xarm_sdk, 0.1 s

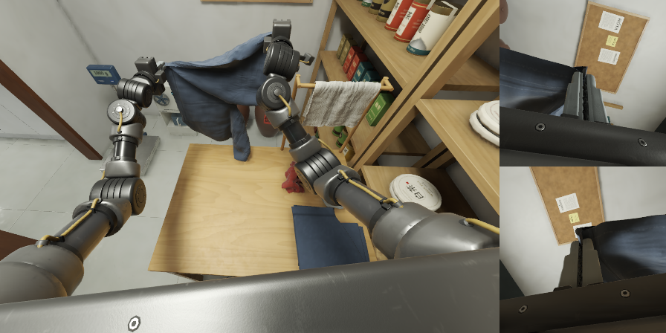R 790 -164 1400, 99 -17 -3, -3 1 -100, 2. L 859 252 1288, 98 -16 -8, 8 -1 100, 3. Base. Head -6 54. Camera 124 -7 1626, 58 -6 -81, -10 -100 0
right.set_servo_cartesian([789.7, -164.4, 1399.7, -91.9, 0.0, -99.7])
right.set_gripper_position(19)
left.set_servo_cartesian([859.5, 251.9, 1288.3, 94.8, 0.0, 80.7])
left.set_gripper_position(22)
base.move(0.0, 0.0, 0.0)
head.move(-5.6, 54.4)

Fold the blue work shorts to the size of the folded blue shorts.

right.set_servo_cartesian([771.4, -166.1, 1402.9, -91.1, 0.1, -99.7])
right.set_gripper_position(4)
left.set_servo_cartesian([841.4, 250.3, 1291.0, 94.6, 0.0, 80.7])
left.set_gripper_position(0)
base.move(0.1, 0.0, 0.0)
